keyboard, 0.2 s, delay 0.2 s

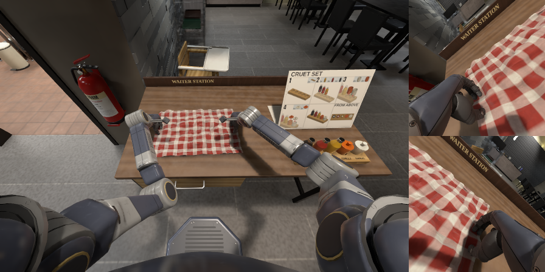R 162 637 513, 1 100 0, -4 0 100, 30, tips 15 22 124, 24 68 125, 6 67 125, -10 40 66, -21 39 60. L -251 637 499, 0 100 0, 3 0 -100, 26, tips 15 -25 125, 24 -65 126, 7 -66 125, -10 -40 66, -22 -39 59. Base. Head 0 54. Camera 1452, 0 81 58, 100 0 0

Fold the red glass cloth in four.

R> f1 x12 thumb 0 3 0 index 0 -3 0 middle 0 -2 0 L> r1 x19 thumb 1 -4 -1 index 0 4 0 middle 0 3 0
